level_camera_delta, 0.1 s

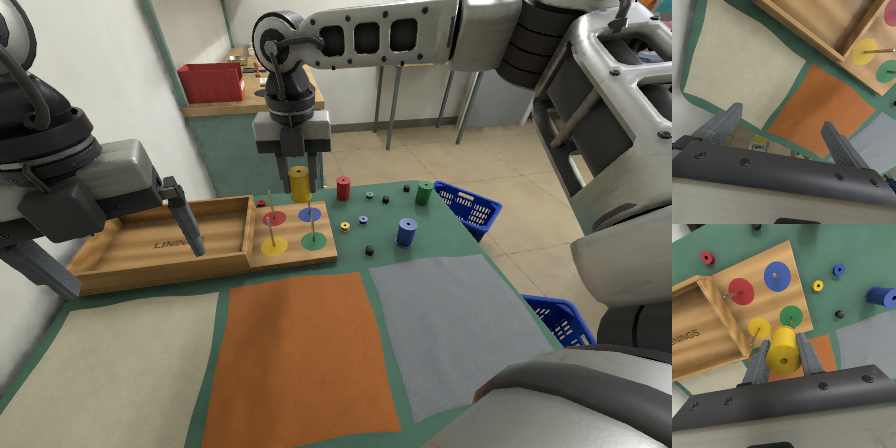R -64 252 384, 0 100 0, 100 0 5, 35. L -216 215 175, 0 100 0, 88 0 47, 110. Base. Head -28 42. Camera 410, 0 67 74, 100 0 0

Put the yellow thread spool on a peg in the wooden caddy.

R459504488500500500490 L500500500500500500500 B500500500 E501501
